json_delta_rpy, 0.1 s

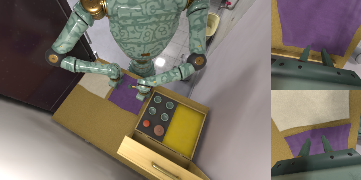R 261 -212 41, 0 -1 -100, -82 58 -1, 38. L 376 -47 43, 1 0 -100, -81 59 -1, 38. Base. Camera 656 -112 880, -38 2 -93, 12 99 -2

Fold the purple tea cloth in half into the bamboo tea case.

{"right": {"position": {"x": 0.1, "y": 0.4, "z": -5.2}}, "left": {"position": {"x": 0.1, "y": 0.4, "z": -5.7}, "rotation": {"roll": 0.0, "pitch": 0.0, "yaw": 0.3}}}
